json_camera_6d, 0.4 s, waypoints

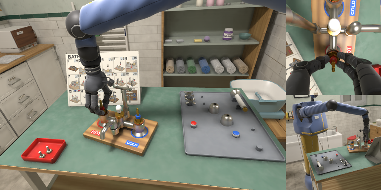R -184 58 747, 5 84 54, -44 51 -74, 19, tips 0 -22 176, 15 20 177, -15 20 178. Base. Camera 552, -6 -84 -54
{"arm": {"position": [-0.184, 0.058, 0.747], "rotation": [0.898, 0.198, -0.393, -0.437, 0.506, -0.744], "gripper": 0.019, "thumb": [0.000, -0.022, 0.176], "index": [0.015, 0.020, 0.177], "middle": [-0.015, 0.020, 0.178]}, "base": [0.000, 0.000, 0.000]}

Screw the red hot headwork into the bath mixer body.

{"arm": {"position": [-0.183, 0.060, 0.747], "rotation": [0.701, 0.357, -0.617, -0.711, 0.419, -0.565], "gripper": 0.005, "thumb": [0.000, -0.001, 0.167], "index": [0.015, 0.004, 0.171], "middle": [-0.015, 0.003, 0.172]}, "base": [0.000, 0.000, 0.000]}
